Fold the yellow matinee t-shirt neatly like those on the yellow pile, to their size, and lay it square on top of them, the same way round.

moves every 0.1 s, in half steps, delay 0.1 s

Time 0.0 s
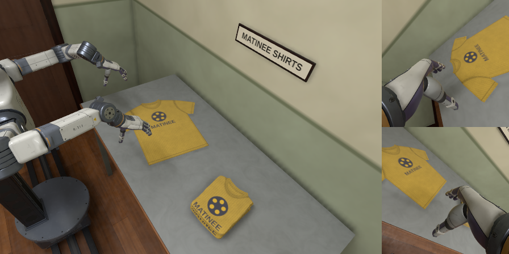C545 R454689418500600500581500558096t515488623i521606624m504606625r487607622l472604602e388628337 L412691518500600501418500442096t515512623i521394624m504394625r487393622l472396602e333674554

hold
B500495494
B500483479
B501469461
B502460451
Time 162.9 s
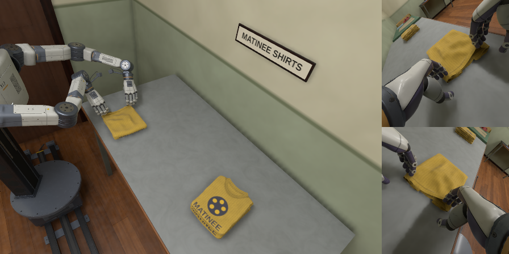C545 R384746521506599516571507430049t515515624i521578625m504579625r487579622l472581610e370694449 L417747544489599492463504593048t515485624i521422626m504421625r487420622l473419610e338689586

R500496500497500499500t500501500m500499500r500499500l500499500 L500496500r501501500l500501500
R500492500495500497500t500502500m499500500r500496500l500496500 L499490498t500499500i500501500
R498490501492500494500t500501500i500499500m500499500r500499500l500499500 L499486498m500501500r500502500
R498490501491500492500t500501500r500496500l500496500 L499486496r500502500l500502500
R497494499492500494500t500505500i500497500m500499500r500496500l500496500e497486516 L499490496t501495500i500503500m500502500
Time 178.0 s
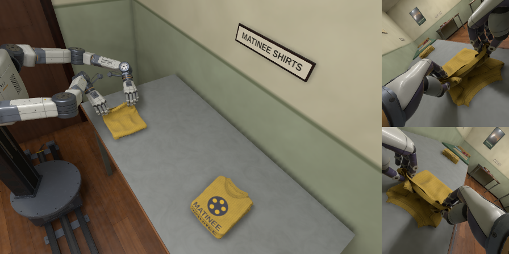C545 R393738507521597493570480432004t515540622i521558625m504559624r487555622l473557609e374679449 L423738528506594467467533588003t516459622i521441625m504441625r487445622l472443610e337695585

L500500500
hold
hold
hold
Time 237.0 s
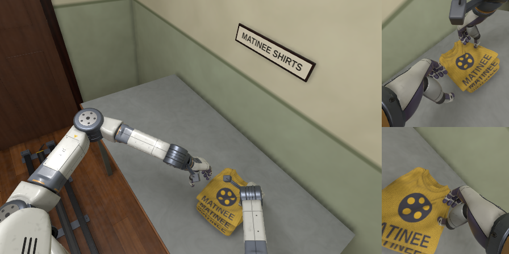C545 R574725367493600500562504578041t515520624i521575626m504576625r487577622l473579609e550664267 L526710380506600492417500444059t515490625i521416626m504416626r487416622l472413609e422652395

R487512494 L471494506503496503500l500499500
R490514497498500501500 L471494506503494503500t501502500i500498500m500498500r500498500l500499500
R494518498499500502500 L471494506503494503500l500499500
R496522499e499506502 L471494506503494503500t500503500i500498500m500497500r500498500
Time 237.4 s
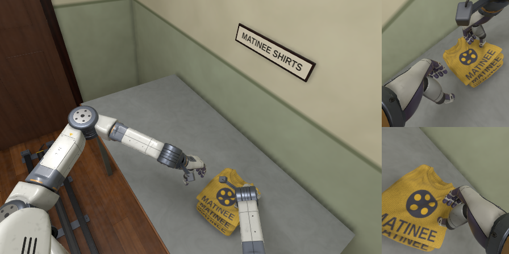C545 R571727366492600498563507578042t515518624i521575626m504575625r487576622l473578609e550665266 L520709381504600495420500441062t515492625i521415626m504415626r487414622l472412609e418651396

R498524499e499506502 L472496504503496503500t500502500i500498500l500499500
R498524499e499506502 L471494506503496503500t500502500i500498500r500498500l500498500e479486502
R498522499 L473494507501496502500
R498518499 L474494505501494502500t500502500i500498500m500498500r500498500l500499499
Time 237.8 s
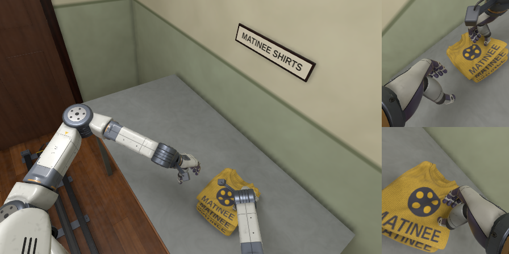C545 R571732366491600498562507578042t515518624i521575626m504575625r487576622l473578609e550666267 L514708383503600497422500438067t515494625i521412626m504412626r487412622l472410609e414648397

R501512498 L474496505503494503500
R503504497 L478494504503496503500t500502500i500498500r500498500l500497499
R504500493 L480496504
R505500491 L480496504501498502500t500502500m501499500l499496499
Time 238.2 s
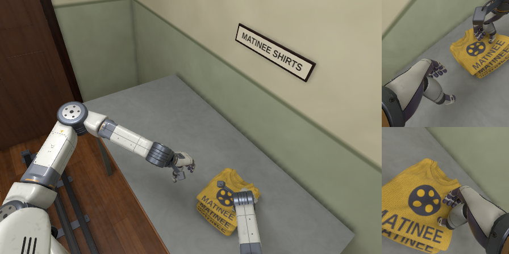C545 R571734366491600498562507578042t515518624i521575626m504575625r487576622l473578609e550667266 L509707384501600499424500435070t515496625i521410626m503410626r487410622l473411609e410648397

R507500492 L482496503501496502500
R507500492 L487498502
R507502490
R505502489 L498500499502500501500
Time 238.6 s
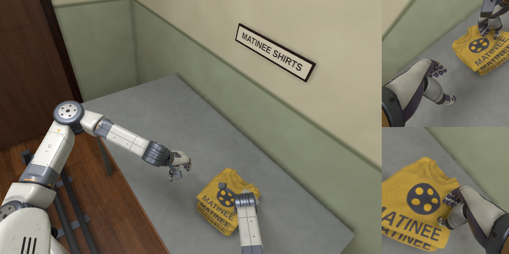C545 R572734364491600498562507578042t515519624i521575626m504575625r487576622l473578609e551667264 L505706385500600499425500434072t515497625i521410626m504410626r487409622l472408608e408648397

R507502490
R507500490 L500500500500500500500
R505500491
R505500491
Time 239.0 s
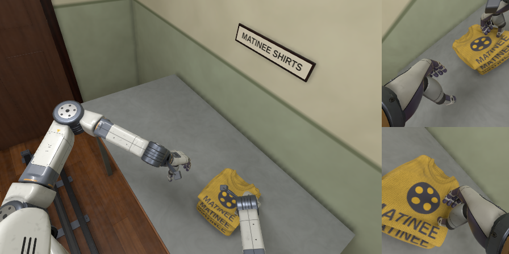C545 R574734362491600498562507578041t515519624i521575626m504575625r487576622l473578609e551667262 L505706385500600500425500434072t515497625i521410626m504410626r487409622l472408608e408647397

R504500493
R504500493
R504494495
R501486496
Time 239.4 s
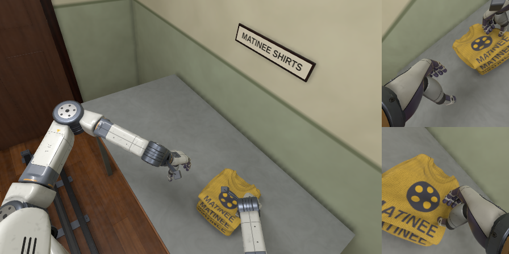C545 R574734360491600498562507578041t515519624i521575626m504575625r487576622l473578609e552667261 L505706385500600500425500434072t515497625i521410626m504410626r487409622l472408608e408648397

R499476496
R499472496
R499470496
R499468496
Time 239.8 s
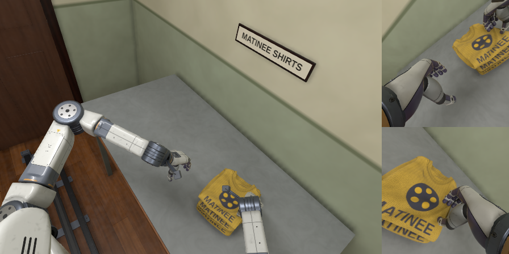C545 R574729359491600498562507578041t515519624i521575626m504575625r487576622l473578609e553665259 L505706385500600500425500434072t515497625i521410626m504410626r487409622l472408608e408648397

R500468494
R500472494e501480496
R499476496
R499480498
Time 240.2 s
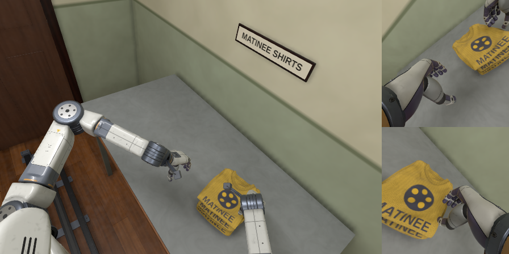C545 R574723358492600498562507578041t515519624i521575626m504575625r487576622l473578609e553661258 L505706385500600500425500434072t515497625i521410626m504410626r487409622l472408608e408648397

R501488498
hold
hold
hold
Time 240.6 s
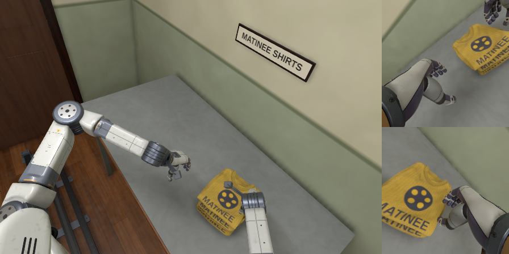C545 R574721358491600498562507578041t515519624i521575626m504575625r487576622l473578609e553660258 L505706385500600500425500434072t515497625i521410626m504410626r487409622l472408608e408648397

R509502497502502501500t500499500i500501500m500501500 L519508508499496498500t500499500r501501500l500501500
R519502493504504501500t500498500i500502500m500502500r500501500l500501500 L537516517497494497500t500494500i500502500m500502499r501502500l501502501
R528504491507506504500 L551524525495492494500t500499500i500499500m499500500e541510495
R532506491509506505500t500497500i500502500m500502500r500503500l500502500 L559528528494490492500t500495500i500503500m500502500r500504500l500503501
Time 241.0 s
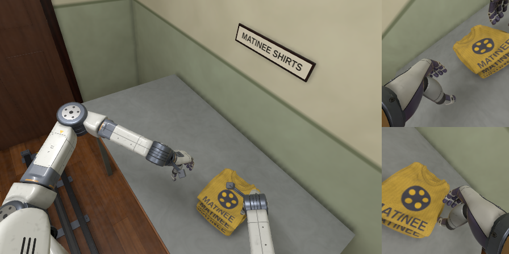C545 R577721357490600501564505576044t515517624i521576626m504577625r487577622l473579609e553661256 L511709388502600498427500431068t515494625i521411626m504411625r488411622l473409609e413649397

R533508489509506505500t500498500r500502500 L562530531492488491500t500501500i500499500m500501500
R530512490509506505500t500497500i500503500m500502500r500503500l500503500 L562534531492486491500t500495500i500502500m500502500r500504500l500504500
R529514492511508505500m500502500 L560538530493486489500t500497500i500503500m500504500r500503500
R527516493511510505500t500498500m500502500r500502500l500502500 L557542527493486489500m500505500r500505500l500504500
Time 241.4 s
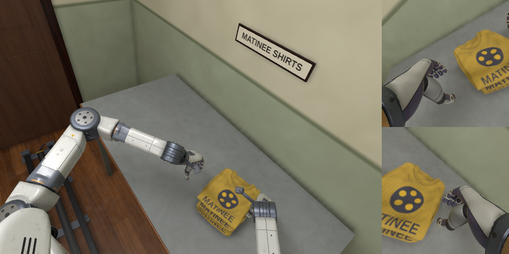C545 R584723355487599509568502574049t515515624i521579626m504579625r487580622l473582610e555665252 L525716394509599492434500425064t515491625i521412626m504413625r488415622l473414609e423655396

R520518496510508503500i500501500 L548542522493486489500t500497500i500503500m500505500e536528492
R515518498508506502500 L539542518493484489500t500497500i500504500m500505500e529526492
R511524499 L530544513494488492500t500497500l500501500e525528493
R508528502 L522546509497494495500i500504500e525528493
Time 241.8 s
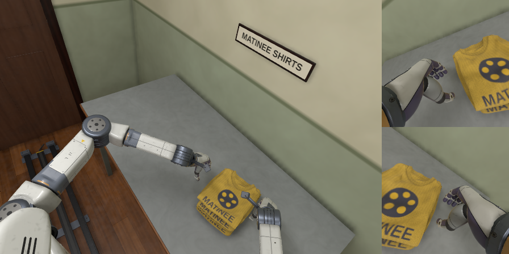C545 R587728355485598515571500570051t515514624i521580626m504580625r487581622l473582610e555668251 L534725397516598488442499419055t515488625i521417626m504419625r488419622l472417609e430661394

R507532504 L519542506t500497500i500501500
R506534502 L515542505t500492499i500503499m500503499
R504532499 L512538503t500498500i500502500m500501500
R502530501 L508536500t500502500i500501500m500499500
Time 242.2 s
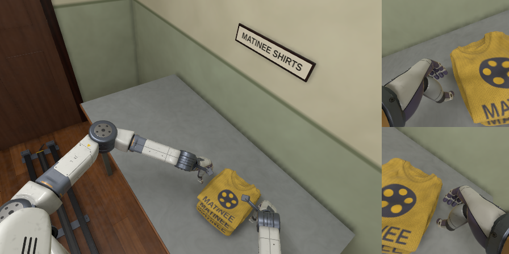C545 R588734355485598514571500571051t515514624i521580626m504580625r487581622l473582610e555672253 L537734398517598488442500418047t515482624i521420625m504421625r488419622l473417609e433666392

R502528501 L504530501
R501524502e498506508 L502526501m500499500
R500514500
hold
